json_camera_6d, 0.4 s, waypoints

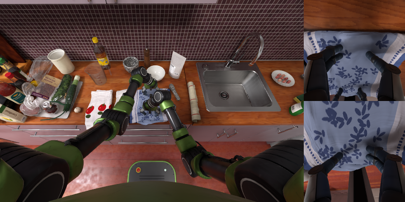R -10 88 904, 2 50 87, 100 -1 -1, 56, tips 0 -37 145, 12 36 146, -12 36 146. L -9 -60 987, -2 46 89, 100 1 1, 55, tips 0 37 145, 12 -35 147, -12 -36 147. Base. Head 0 60. Camera 1736, 0 -50 -87
{"right": {"position": [-0.010, 0.088, 0.904], "rotation": [-0.004, -0.868, 0.497, 1.000, -0.013, -0.013], "gripper": 0.056, "thumb": [0.000, -0.037, 0.145], "index": [0.012, 0.036, 0.146], "middle": [-0.012, 0.036, 0.146]}, "left": {"position": [-0.009, -0.060, 0.987], "rotation": [0.003, -0.887, 0.463, 1.000, 0.010, 0.013], "gripper": 0.055, "thumb": [0.000, 0.037, 0.145], "index": [0.012, -0.035, 0.147], "middle": [-0.012, -0.036, 0.147]}, "base": [0.000, 0.000, 0.000], "head": [-0.001, 1.050]}

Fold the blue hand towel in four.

{"right": {"position": [-0.012, 0.094, 0.914], "rotation": [0.000, -0.869, 0.495, 1.000, -0.008, -0.015], "gripper": 0.056, "thumb": [0.000, -0.037, 0.145], "index": [0.012, 0.036, 0.146], "middle": [-0.012, 0.036, 0.146]}, "left": {"position": [-0.010, -0.054, 0.999], "rotation": [-0.004, -0.886, 0.464, 1.000, 0.008, 0.024], "gripper": 0.056, "thumb": [0.000, 0.037, 0.145], "index": [0.012, -0.036, 0.147], "middle": [-0.012, -0.036, 0.147]}, "base": [0.000, 0.000, 0.000], "head": [0.001, 1.049]}
